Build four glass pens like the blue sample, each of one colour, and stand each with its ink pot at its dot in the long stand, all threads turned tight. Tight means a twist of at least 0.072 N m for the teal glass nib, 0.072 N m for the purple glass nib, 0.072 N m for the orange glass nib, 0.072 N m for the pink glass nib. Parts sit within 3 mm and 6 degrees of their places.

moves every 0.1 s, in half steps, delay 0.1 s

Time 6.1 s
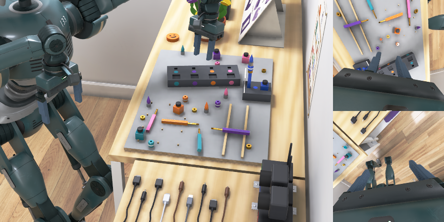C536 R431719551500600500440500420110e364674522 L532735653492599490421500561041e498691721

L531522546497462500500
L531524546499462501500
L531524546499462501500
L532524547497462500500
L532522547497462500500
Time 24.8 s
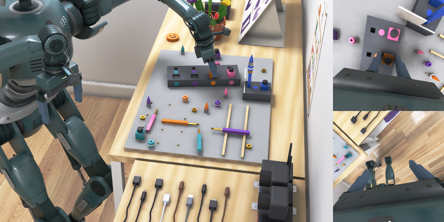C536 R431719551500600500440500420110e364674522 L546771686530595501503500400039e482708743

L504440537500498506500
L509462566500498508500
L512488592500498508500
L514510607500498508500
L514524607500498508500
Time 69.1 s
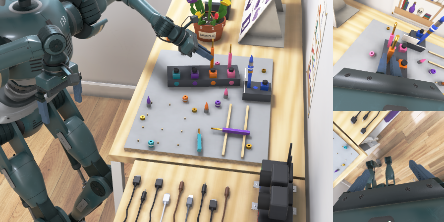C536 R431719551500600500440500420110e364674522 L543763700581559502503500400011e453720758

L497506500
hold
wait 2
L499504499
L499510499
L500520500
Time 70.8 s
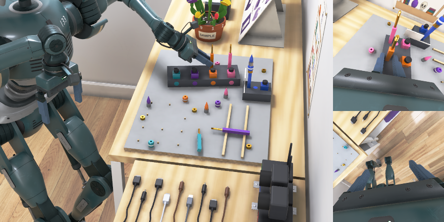C536 R431719552500600500440500420110e364674522 L543770700580560502503500400023e455720757

hold
hold
hold
hold
L500478500
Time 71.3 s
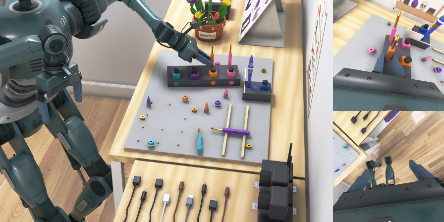C536 R431719552500600500440500420110e364674522 L543770700580560502503500400023e455720757

L500450500500500500503
L500420497e489504503
L500400494e496502502
L503392486e515496495
L506394473e538492489
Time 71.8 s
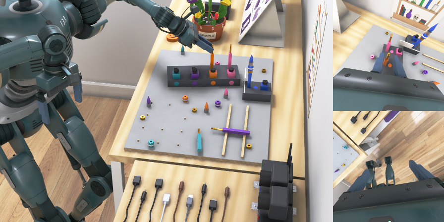C536 R431719552500600500440500420110e364675522 L543748699580560502503500400026e454719758

L510406452
L513422435500502500500
L514452430502510504500
L511480436500518508500
L507496449500526511500
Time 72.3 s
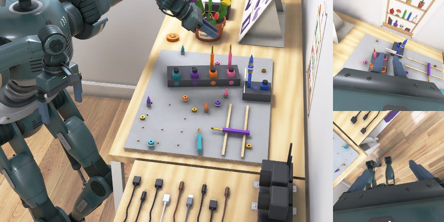C536 R431719551500600500440500420110e364675522 L546731685578562499498500400026e468714752

L503504459500532514500
L501508462502536516500
L502508463505536515500
L501510465505536515500
L499512466505534515500
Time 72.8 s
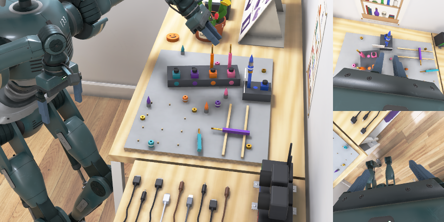C536 R431719552500600500440500420110e364675522 L547732673565572478468501405026e474711749

L499512466506534514500
L501514467509536514500
L499514469509536514500
L498514470509534514500
L499514472510534513500
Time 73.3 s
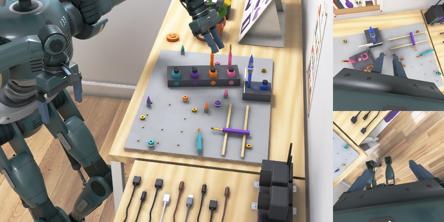C536 R431719551500600500440500420110e364675522 L546736664545582465439500421026e479707745

L499516472512536511500
L499518472512536511500
L498518473512534511500
L499516475513534510500e529474464
L499516475514534508500e530474463
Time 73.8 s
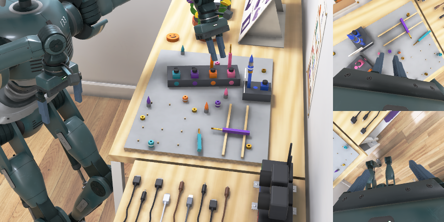C536 R431719552500600500440500420110e364675522 L546741656522591464415500447026e489702736

L501514476514536505500
L499520477516534507500
L501518476514534505500
L501518476516534504500
L502518477516536504500
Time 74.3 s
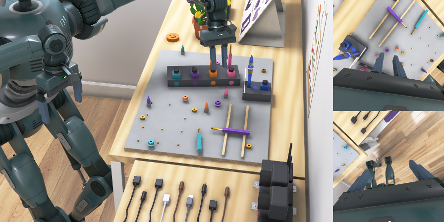C536 R431719552500600500440500420110e364675522 L546745650508595471403500475026e495698727

L501518479516534504500
L502518477516534501500
L502516477516536498500
L504516479516536498500
L504518479516534498500
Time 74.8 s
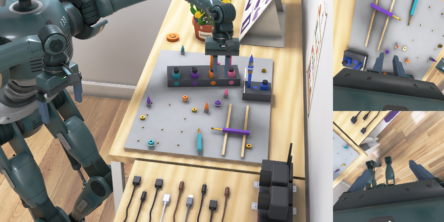C536 R431719551500600500440500420110e364675522 L547750644499599485400500507026e502696714

L505518477517534497500
L507516479515534495500
L507516479515536495500
L507516479514534494500
L508516477515534493500
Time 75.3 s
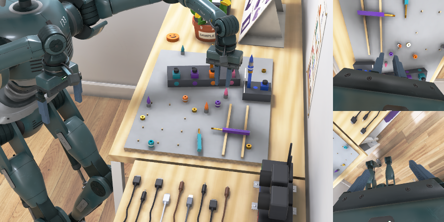C536 R431719552500600500440500420110e364675522 L548754638500600500408500539026e506696701

L508516477514534491500
L507516476513536490500e505494463
L508516477513534490500e503494465
L509516476513536490500e502496466
L509516476511534488500
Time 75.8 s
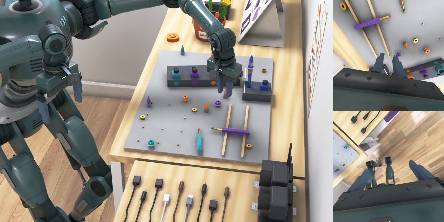C536 R431719552500600500440500420110e364674522 L551759632510599512425500567026e508695691

L508514474510534487500
L508516474510534487500
L508516474508534488500
L509516473507534487500
L509516473507536484500
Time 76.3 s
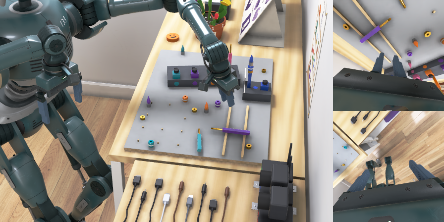C536 R431719551500600500440500420110e364674522 L553763625526595515451500587026e508695684

L509516473507536484500
L511514471505536486500
L509514470504534484500
L508516472502534483500
L508516472501536484500
